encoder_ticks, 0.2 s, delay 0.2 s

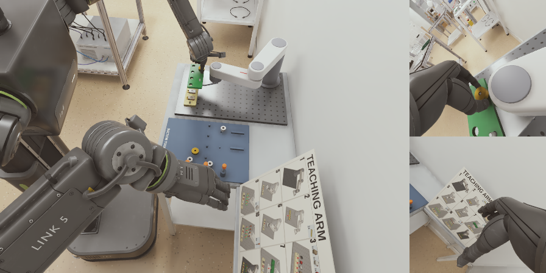R joints 148 79 -130 129 80 -72 51, 443 -301 355, 1 0 -100, 100 0 1, 81, tips 13 -10 103, 18 89 104, 3 90 105, -11 90 102, -24 88 86. L joints 108 39 -141 102 77 -81 153, 487 324 117, 0 0 -100, 0 -100 0, 12, tips 13 -22 104, 13 -57 105, 5 -36 59, -8 -34 53, -18 -33 48. Torso joints 768. Base. Camera 439 -487 807, 5 57 -82, 100 -5 2
3728,2949,574,3520,2960,1224,2623,81,13,-10,103,18,89,104,3,90,105,-11,90,102,-24,88,86,3275,2489,440,3203,2921,1130,3790,12,13,-22,104,13,-57,105,5,-36,59,-8,-34,53,-18,-33,48,768,0,0,2048

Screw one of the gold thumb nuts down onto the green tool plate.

3729,2947,575,3519,2962,1223,2623,81,13,-10,103,18,89,104,3,90,105,-11,90,102,-24,88,86,3344,2580,362,3348,2651,1278,3558,0,14,-32,102,14,-47,103,5,-36,56,-8,-34,52,-17,-33,46,767,0,0,2048
